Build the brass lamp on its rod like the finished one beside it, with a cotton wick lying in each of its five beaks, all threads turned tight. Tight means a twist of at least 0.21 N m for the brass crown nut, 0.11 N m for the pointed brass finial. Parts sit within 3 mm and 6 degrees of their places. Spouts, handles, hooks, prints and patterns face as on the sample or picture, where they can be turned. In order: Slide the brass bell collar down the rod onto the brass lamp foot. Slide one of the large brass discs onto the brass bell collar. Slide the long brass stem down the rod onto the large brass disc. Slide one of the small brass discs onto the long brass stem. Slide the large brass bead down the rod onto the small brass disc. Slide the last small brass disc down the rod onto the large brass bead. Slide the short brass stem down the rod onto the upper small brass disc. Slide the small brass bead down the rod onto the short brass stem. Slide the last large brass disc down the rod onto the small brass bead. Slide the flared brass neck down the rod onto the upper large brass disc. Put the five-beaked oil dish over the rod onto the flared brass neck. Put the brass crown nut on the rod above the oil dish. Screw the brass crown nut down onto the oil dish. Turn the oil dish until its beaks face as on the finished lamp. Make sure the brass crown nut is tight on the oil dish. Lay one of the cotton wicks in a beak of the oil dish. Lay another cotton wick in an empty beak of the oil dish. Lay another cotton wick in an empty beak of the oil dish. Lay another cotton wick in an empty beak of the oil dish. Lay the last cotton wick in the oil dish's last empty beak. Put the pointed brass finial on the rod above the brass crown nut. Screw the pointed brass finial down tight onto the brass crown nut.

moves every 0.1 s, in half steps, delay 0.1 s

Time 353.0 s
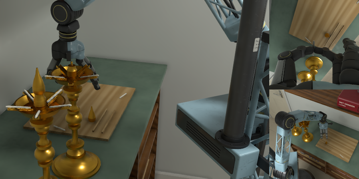C525 R446634558496599512597501523000t500486658i530600674m500508660r470600674e535495508

R514418428506476500500
R502416431506478500500
R495416429506478500500
R488416431504476501500
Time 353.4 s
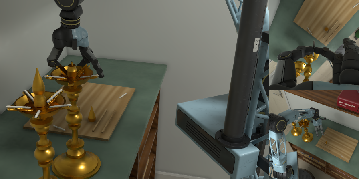C525 R448619545493599515593501537000t500486658i530600674m500508660r470600674e546489503

R485416433504476501500
R484422435504478501500
R487432435504480501500
R495452435504480501500
